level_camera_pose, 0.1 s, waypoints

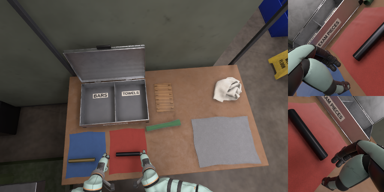R 4 991 -14, 0 100 1, -22 0 98, 34, tips 13 16 105, 17 62 105, 3 63 105. L -196 970 -30, 2 100 1, -3 1 -100, 34, tips 12 -16 105, 18 -63 106, 3 -63 106. Base. Camera 1891, 0 94 35, 100 0 0
R501748246500600501478500598034t500500500i500500500m500500500 L451742242502600501497501400034t500500500i500500500m500500500 B500500500

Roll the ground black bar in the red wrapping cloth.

R496749239500600500468500595033m500499500 L459748237501600499486499401034m500501500 B500499500
